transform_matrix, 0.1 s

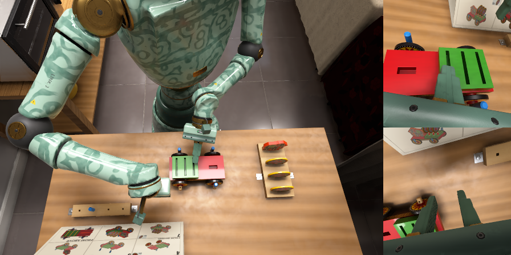R 401 -348 124, 0 -1 -100, -54 -84 1, 34. L 373 -169 90, 57 -56 -60, -70 -72 0, 0. Base. Camera 558 -325 885, -34 25 -91, 56 83 1
right matrix: 0.842 -0.540 0.001 0.401 -0.540 -0.842 -0.007 -0.348 0.005 0.005 -1.000 0.124; gripper: 0.034
left matrix: 0.432 -0.699 0.570 0.373 -0.420 -0.715 -0.559 -0.169 0.798 0.002 -0.602 0.090; gripper: 0.000
base: 0.000 0.000 0.000

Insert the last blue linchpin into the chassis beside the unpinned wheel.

right matrix: 0.841 -0.541 -0.004 0.382 -0.541 -0.841 -0.008 -0.398 0.001 0.009 -1.000 0.124
left matrix: 0.445 -0.697 0.562 0.373 -0.435 -0.717 -0.545 -0.167 0.783 -0.001 -0.622 0.080
